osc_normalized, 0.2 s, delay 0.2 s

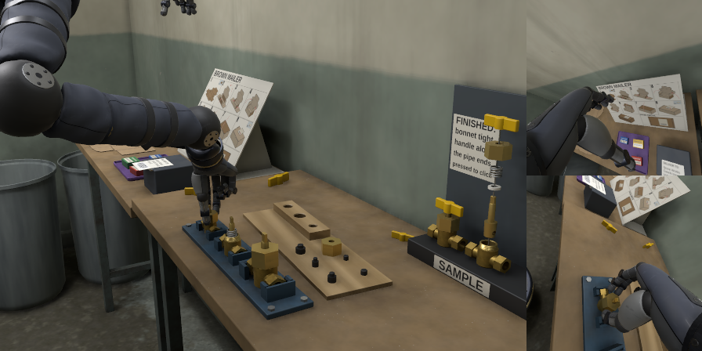R 224 -402 51, 0 0 -100, 92 38 0, 33, tips 15 23 124, 24 70 126, 6 71 126, -10 40 66, -21 39 60. L 580 -93 427, 0 0 -100, -100 0 0, 96, tips 15 12 123, 21 -106 124, 4 -106 125, -13 -107 122, -28 -104 102. Base. Camera -624 -1000 448, 83 47 -30, 48 -88 -3

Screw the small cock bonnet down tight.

[0.000, 0.000, 0.000, 0.000, 0.000, 0.000, 0.53, 0.004, 0.030, 0.000, 0.000, -0.043, 0.000, 0.000, -0.037, 0.000, 0.000, 0.000, 0.000, 0.000, 0.000, 0.000, 0.000, 0.000, 0.000, 0.000, 0.000, 0.000, -1.00, 0.000, 0.000, 0.000, 0.000, 0.000, 0.000, 0.000, 0.000, 0.000, 0.000, 0.000, 0.000, 0.000, 0.000, 0.000, 0.000, 0.000, 0.000]
